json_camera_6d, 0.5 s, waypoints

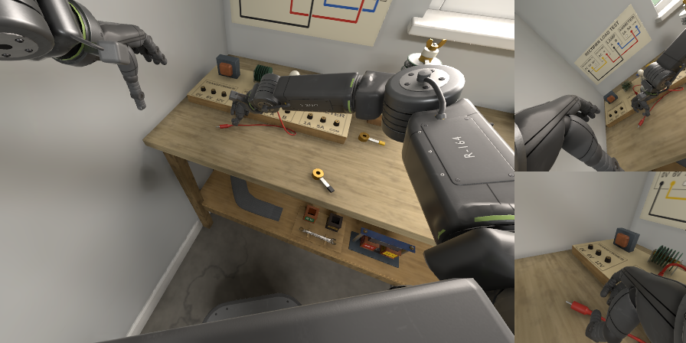R -80 -167 676, -49 56 66, -15 -80 58, 13, tips 14 22 90, 14 58 92, 6 36 62, -8 34 55, -18 33 50. L -181 -155 361, 3 37 93, -15 92 -36, 81, tips 13 10 103, 18 -89 104, 3 -90 105, -11 -90 102, -24 -88 86. Base. Camera 483, 0 -59 -81
{"right": {"position": [-0.080, -0.167, 0.676], "rotation": [-0.857, -0.189, -0.479, -0.146, -0.803, 0.577], "gripper": 0.013, "thumb": [0.014, 0.022, 0.090], "index": [0.014, 0.058, 0.092], "middle": [0.006, 0.036, 0.062], "ring": [-0.008, 0.034, 0.055], "little": [-0.018, 0.033, 0.050]}, "left": {"position": [-0.181, -0.155, 0.361], "rotation": [0.987, 0.132, -0.087, -0.155, 0.919, -0.363], "gripper": 0.081, "thumb": [0.013, 0.010, 0.103], "index": [0.018, -0.089, 0.104], "middle": [0.003, -0.090, 0.105], "ring": [-0.011, -0.090, 0.102], "little": [-0.024, -0.088, 0.086]}, "base": [0.000, 0.000, 0.000]}

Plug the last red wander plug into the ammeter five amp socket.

{"right": {"position": [-0.107, -0.144, 0.701], "rotation": [-0.855, -0.192, -0.482, -0.147, -0.801, 0.580], "gripper": 0.013, "thumb": [0.014, 0.022, 0.090], "index": [0.014, 0.058, 0.092], "middle": [0.006, 0.037, 0.061], "ring": [-0.008, 0.034, 0.055], "little": [-0.018, 0.033, 0.049]}, "left": {"position": [-0.182, -0.155, 0.361], "rotation": [0.987, 0.132, -0.087, -0.154, 0.919, -0.363], "gripper": 0.081, "thumb": [0.013, 0.010, 0.103], "index": [0.018, -0.089, 0.104], "middle": [0.003, -0.090, 0.105], "ring": [-0.011, -0.090, 0.102], "little": [-0.024, -0.088, 0.086]}, "base": [0.000, 0.000, 0.000]}
